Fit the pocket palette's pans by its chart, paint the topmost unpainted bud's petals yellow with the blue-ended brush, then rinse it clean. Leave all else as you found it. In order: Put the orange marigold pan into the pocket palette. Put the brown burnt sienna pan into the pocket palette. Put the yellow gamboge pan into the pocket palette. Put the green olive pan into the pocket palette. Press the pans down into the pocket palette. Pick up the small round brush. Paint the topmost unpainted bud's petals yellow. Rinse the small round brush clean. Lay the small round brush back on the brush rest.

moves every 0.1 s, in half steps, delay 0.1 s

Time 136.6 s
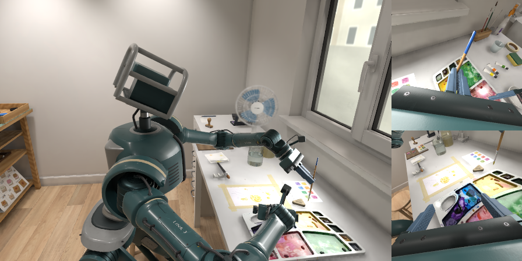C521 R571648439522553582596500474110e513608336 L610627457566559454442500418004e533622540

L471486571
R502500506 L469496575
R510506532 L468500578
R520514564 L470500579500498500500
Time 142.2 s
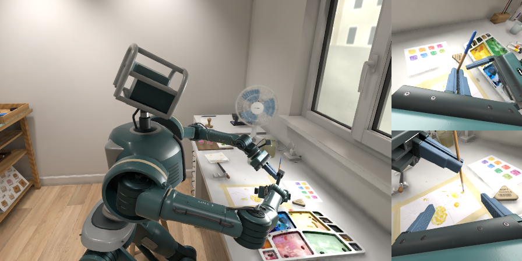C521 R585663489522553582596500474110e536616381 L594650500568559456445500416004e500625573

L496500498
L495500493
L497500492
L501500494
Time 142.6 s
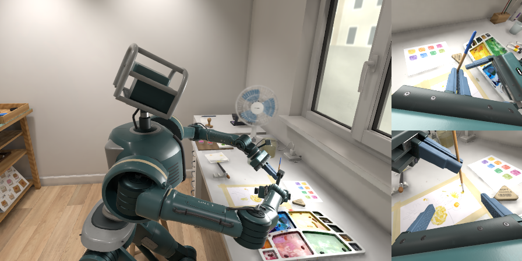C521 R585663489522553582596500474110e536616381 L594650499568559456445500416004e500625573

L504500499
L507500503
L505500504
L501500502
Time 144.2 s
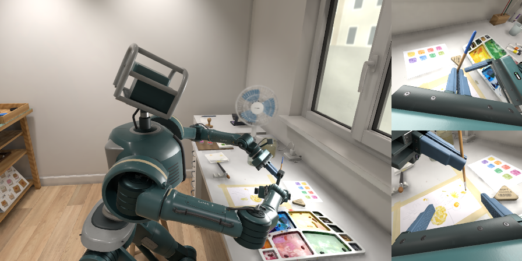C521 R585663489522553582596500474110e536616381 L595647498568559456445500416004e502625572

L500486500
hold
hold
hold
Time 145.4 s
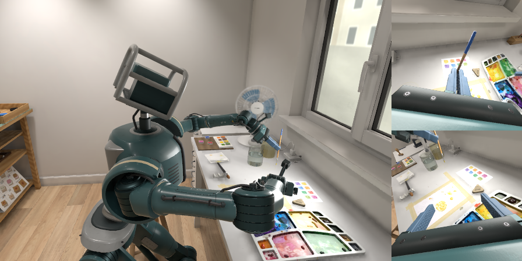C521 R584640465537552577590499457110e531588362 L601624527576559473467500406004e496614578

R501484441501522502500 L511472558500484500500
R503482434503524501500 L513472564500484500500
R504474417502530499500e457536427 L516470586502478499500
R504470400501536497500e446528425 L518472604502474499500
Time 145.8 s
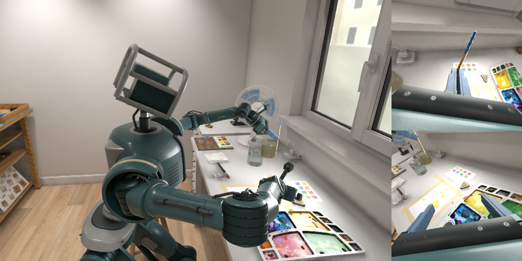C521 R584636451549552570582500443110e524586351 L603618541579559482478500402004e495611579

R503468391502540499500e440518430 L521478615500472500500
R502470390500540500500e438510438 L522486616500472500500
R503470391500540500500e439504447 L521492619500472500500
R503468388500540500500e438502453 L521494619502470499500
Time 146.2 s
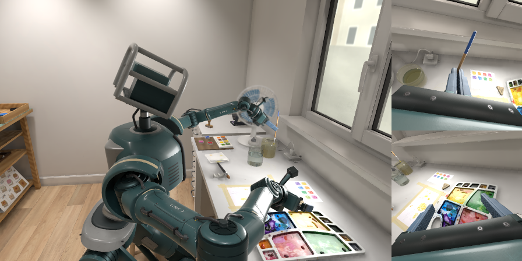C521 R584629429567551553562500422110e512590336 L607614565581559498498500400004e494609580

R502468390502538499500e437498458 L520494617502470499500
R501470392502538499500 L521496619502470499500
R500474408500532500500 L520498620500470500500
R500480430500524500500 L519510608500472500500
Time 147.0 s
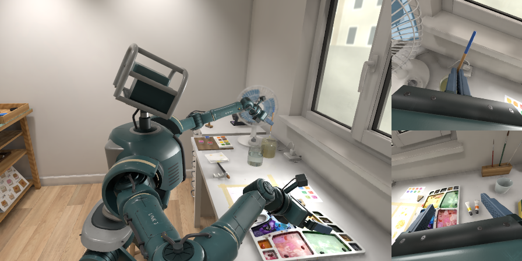C521 R585621399582550527531500405110e495591325 L613626604577559525531500405004e499612577

R500500500 L500594500
L499586503
L501548512
L501516516
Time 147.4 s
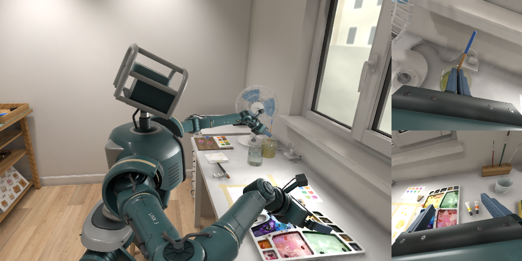C521 R585621399582550527531500405110e495591325 L613642605577559525531500405004e497615578

L501500512
hold
hold
L484498491
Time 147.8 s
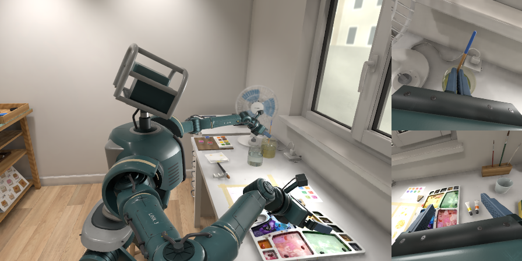C521 R585621399582550527531500405110e495591325 L614642606577559525531500405004e498616577

L472498480
L487500470
L519502468
L538502488
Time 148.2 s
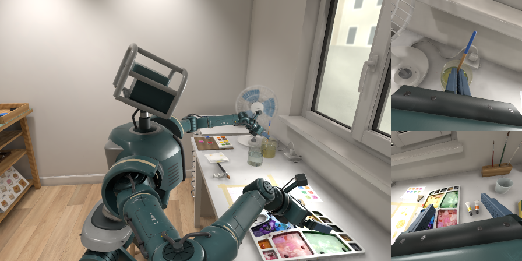C521 R585621399582550527531500405110e495591325 L611642602577559525531500405004e493615579

L537500518
L511498536
L483498536
L463498513
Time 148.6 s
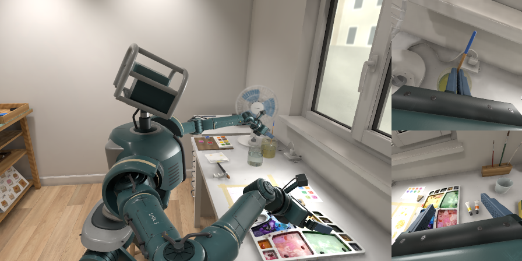C521 R585621399582550527531500405110e495591325 L616642606577559525531500405004e501617576

L463500482
L488502462
L518502463
L537502487
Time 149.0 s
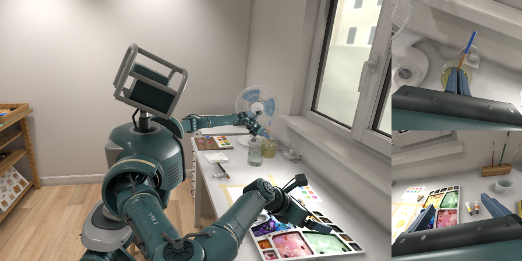C521 R585621399582550527531500405110e495591325 L611642602577559525531500405004e494615579

L535500519
L511498536
L483498536
L463498513
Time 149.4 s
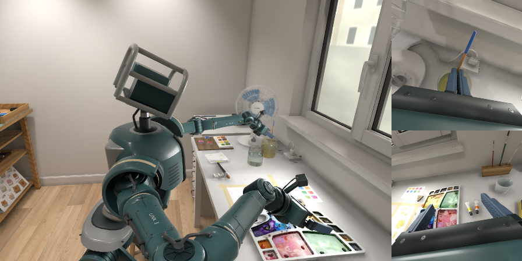C521 R585621399582550527531500405110e495591325 L616642605577559525531500405004e501617576

L463500482
L488500462
L517502464
L538502488
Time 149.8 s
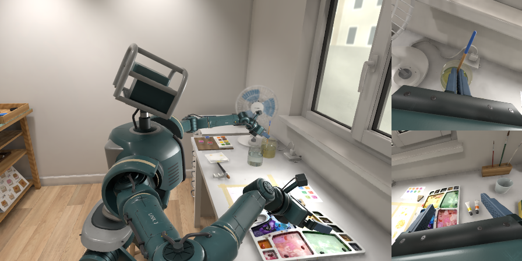C521 R585621399582550527531500405110e495591325 L611642602577559525531500405004e494615579

L537500518
L512498531
L482498527
L477500509
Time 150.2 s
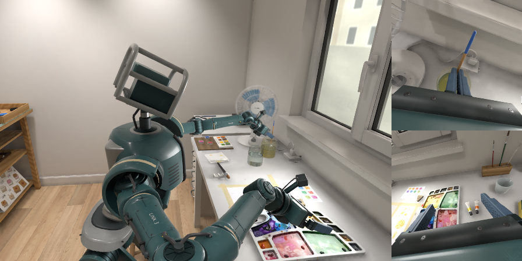C521 R585621399582550527531500405110e495591325 L616642605577559525531500405004e500617576

L489500488
L499502484
hold
hold
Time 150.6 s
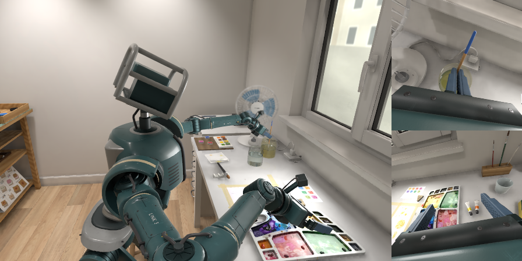C521 R585621399582550527531500405110e495591325 L613642604577559525531500405004e497617577

hold
L500462500e502480503
L500424500e507472503
L500404500
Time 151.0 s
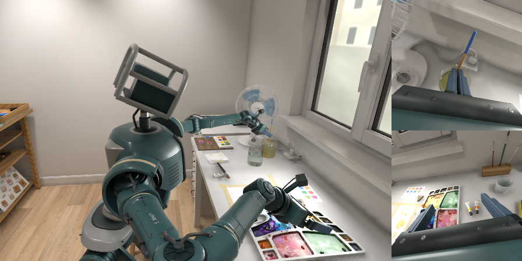C521 R585621399582550527531500405110e495591325 L613637604577559525531500405004e497615578

L501410497
L493412493
L480418482
L457444459500502500500
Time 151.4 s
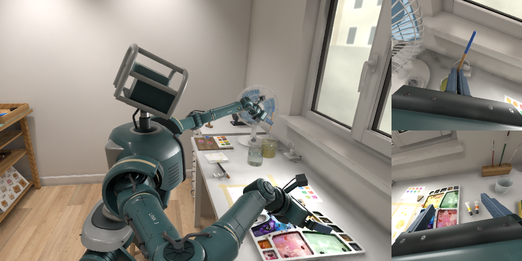C521 R585621399582550527531500405110e495591325 L612618603577559525531500405004e499610578

L437476434500506500500
L425496423500506500500
L423504420498506501500
L423510420498506501500
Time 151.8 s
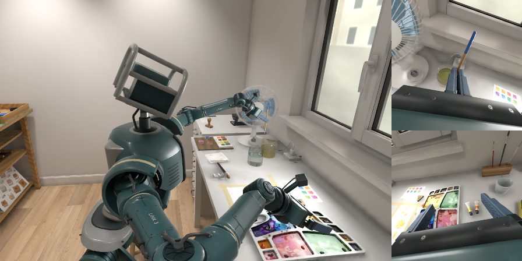C521 R585621399582550527531500405110e495591325 L599613590578558523528501404004e488606582

L427520426498508501500
L449548448
L472576470
L489594488
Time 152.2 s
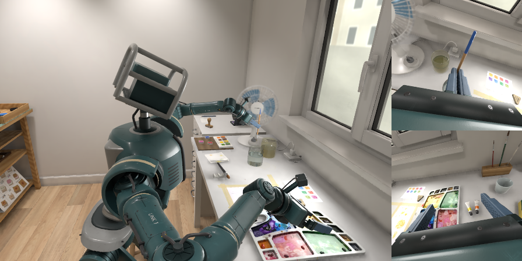C521 R585621399582550527531500405110e495591325 L587619577579558520525501403004e473600586

L496594498
L500594500
L499588503
L500556510
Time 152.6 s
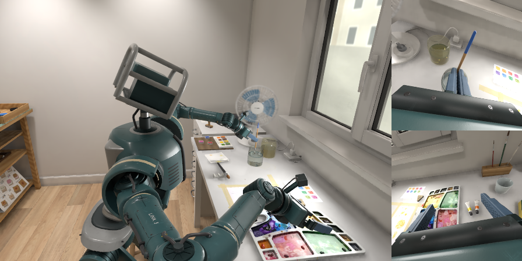C521 R585621399582550527531500405110e495591325 L586638576578559520525500403004e470599586

L499520516
L485502506
L475500488
L491498472
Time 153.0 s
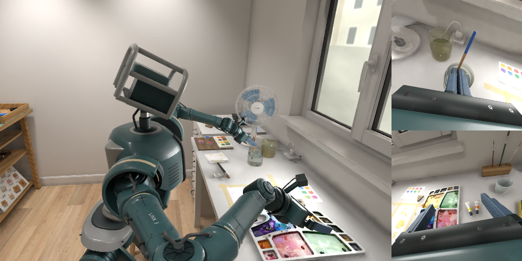C521 R585621399582550527531500405110e495591325 L584643577579559520525500403004e470598586

L517500469
L535500488
L535500515
L509498535
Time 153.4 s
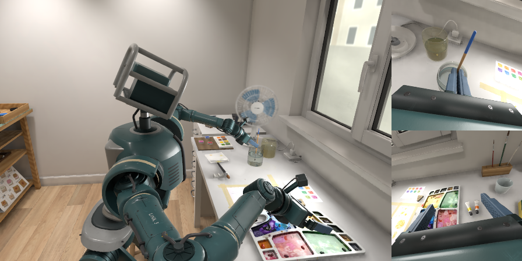C521 R585621399582550527531500405110e495591325 L588643574578559520525500403004e472601586

L482500534
L466500511
L466500482
L489500466
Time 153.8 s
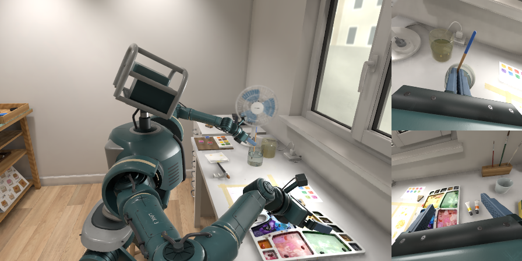C521 R585621399582550527531500405110e495591325 L584643578579558520525500403004e470598586

L516500467
L536500489
L536500517
L509500535
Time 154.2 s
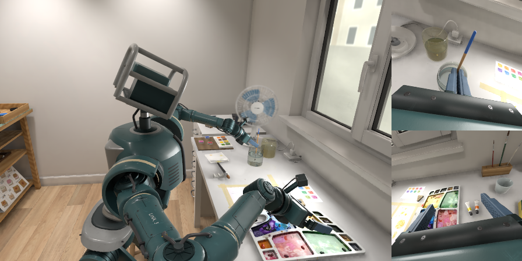C521 R585621399582550527531500405110e495591325 L588643574578559520525500403004e472601586

L483500531
L465500509
L466500482
L490500468
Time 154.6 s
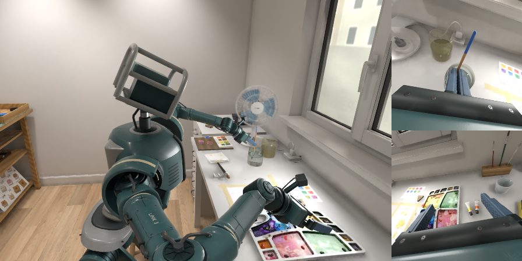C521 R585621399582550527531500405110e495591325 L584643577579558520525500403004e468597586

L516500467
L534500489
L535500515
L510500529
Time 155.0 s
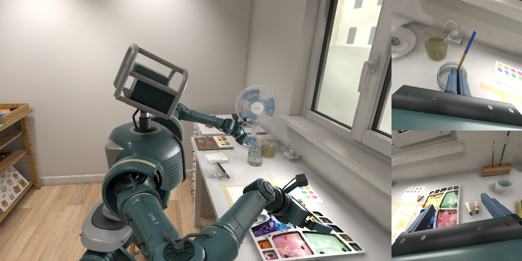C521 R585621399582550527531500405110e495591325 L588643574578559520525500403004e472601586

L485500525
L480498509
L489500491
L498502487
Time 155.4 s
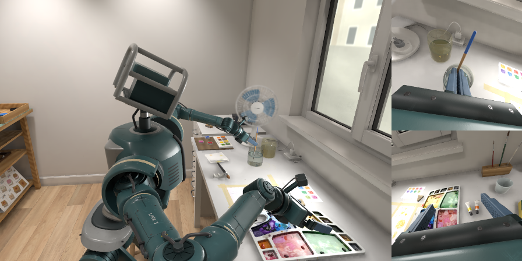C521 R585621399582550527531500405110e495591325 L586643577579558520525500403004e471599586

hold
hold
hold
L500464500
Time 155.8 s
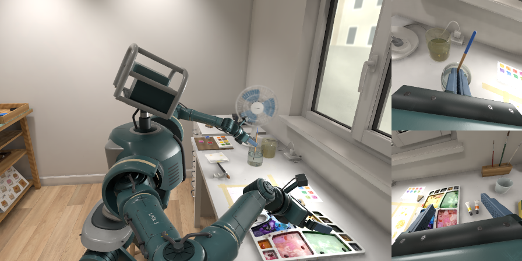C521 R585621399582550527531500405110e495591325 L586643576579559520525500403004e471599586

L500428500
L499406498
L499408498
L496410498494500502500
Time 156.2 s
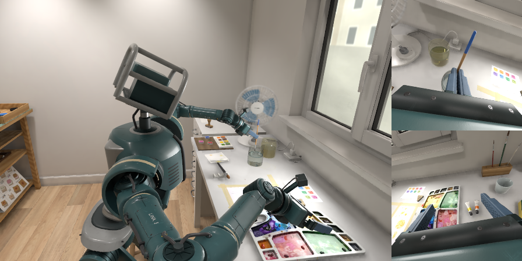C521 R585621399582550527531500405110e495591325 L586629576578559520525500403004e470598586

L491412494487498502500
L474426487468492507500
L458444478451486510500
L446466471440482515500
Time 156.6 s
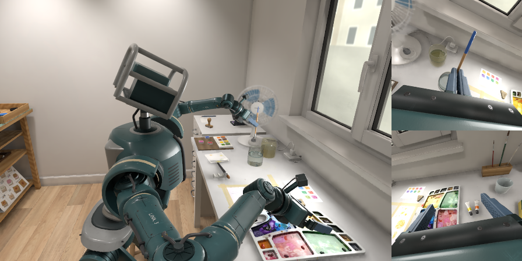C521 R585621399582550527531500405110e495591325 L582612574576564513528486405004e470598586

L440488469438480519500
L436506467437478522500e464486501
L436518467438476523500e457484498
L435530465439476528500
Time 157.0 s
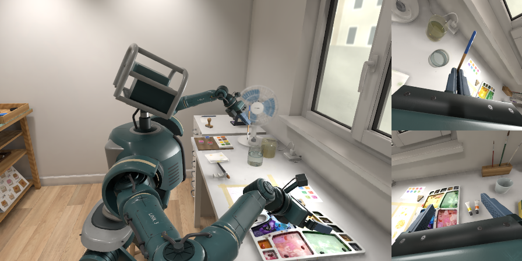C521 R585621399582550527531500405110e495591325 L569610567567574493545452425004e464594586

L433540466442476533500
L431546467445474536500
L431550467446472537500
L430558466448472541500
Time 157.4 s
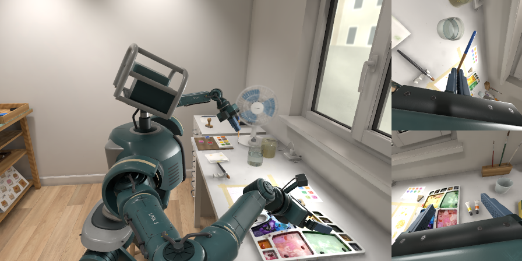C521 R585621399582550527531500405110e495591325 L556618560552580472569441459004e454590584

L431564467452472543500
L432572469456474545500
L432578469458474548500
L436586471462476548500
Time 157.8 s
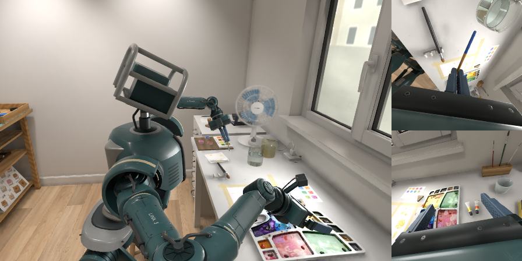C521 R585621399582550527531500405110e495591325 L541632553535581452590457493004e447586582

L443590474467478547500e501500502
L451594478473480543500e513508505
L459594482477482538500
L472588488485488527500
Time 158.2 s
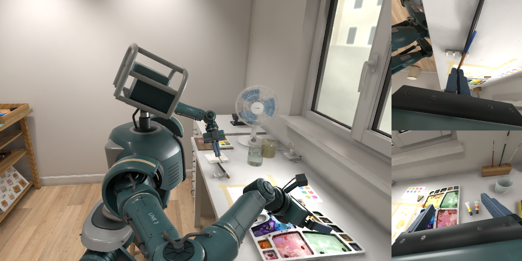C521 R585621399582550527531500405110e495591325 L530651547518577438598488515004e447586582

L483582493493494517500
L491568497498498508500
L497550499
L501532502
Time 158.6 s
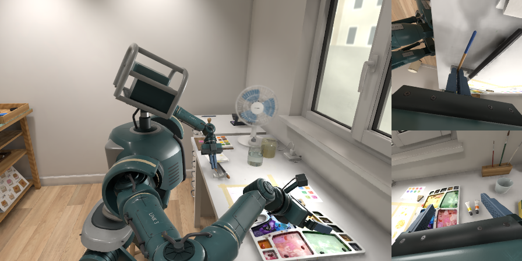C521 R585621399582550527531500405110e495591325 L527666546512574434598501519004e453588584

L501518502
L500508500
hold
hold
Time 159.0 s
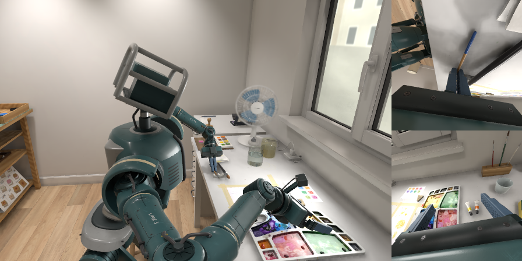C521 R585621399582550527531500405110e495591325 L527670546513575435598500519004e455589584

hold
L500500500497500499524
hold
hold
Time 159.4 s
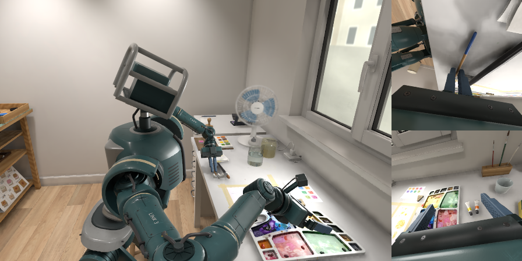C521 R585621399582550527531500405110e495591325 L527670546513574434598500519013e455589584

hold
hold
hold
hold
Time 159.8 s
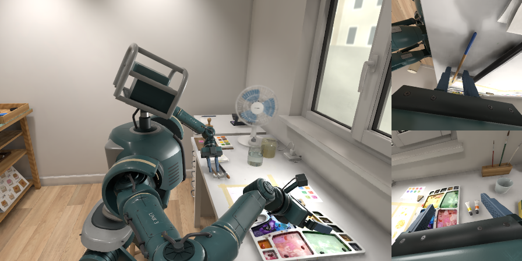C521 R585621399582550527531500405110e495591325 L527670546513574434598500519028e455589584

hold
L500472500
L498442501500500500507
L498418508
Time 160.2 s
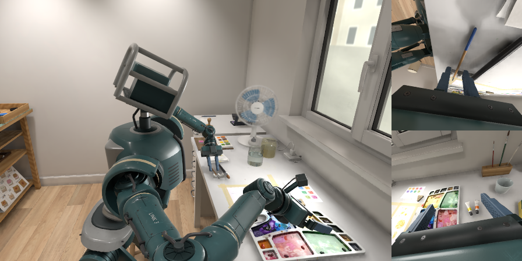C521 R585621399582550527531500405110e495591325 L527666546513574434598500519028e454589584

L497410514500500500513e464484491
L496402522
L494404526500500500506
L496420522
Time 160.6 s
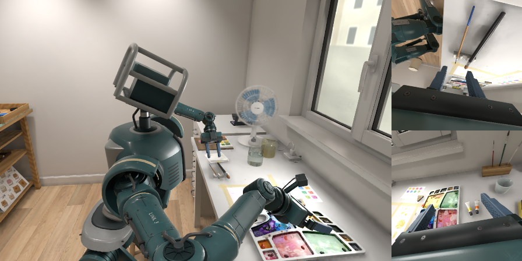C521 R585621399582550527531500405110e495591325 L526647550513575435598500520049e447585582

L497446514
L498474508
hold
L500500500
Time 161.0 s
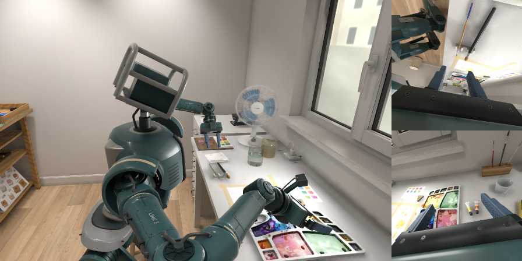C521 R585621399582550527531500405110e495591325 L525638552513575435598500520050e444582581

hold
hold
hold
hold
